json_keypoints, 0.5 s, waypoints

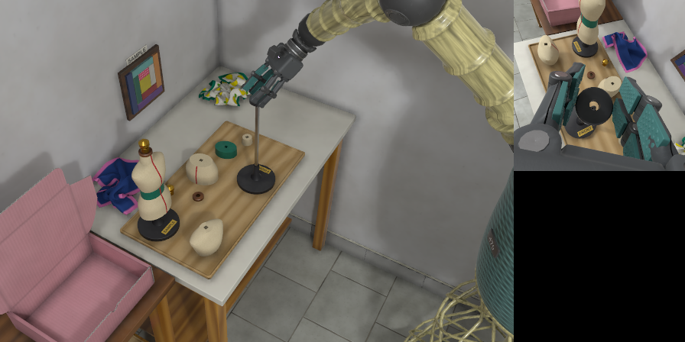R 725 -475 361, 65 28 -71, 39 -92 0, 46. Base. Camera 695 712 1276, 1 -70 -72, -100 -3 1
{"arm": {"points": [647.6, -508.1, 446.1, 712.2, -444.2, 361.0, 738.4, -505.1, 361.0]}, "base": [0.0, 0.0, 0.000]}

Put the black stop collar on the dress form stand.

{"arm": {"points": [648.8, -508.1, 435.0, 716.4, -452.7, 349.4, 735.3, -496.5, 349.2]}, "base": [0.2, 0.0, 0.000]}
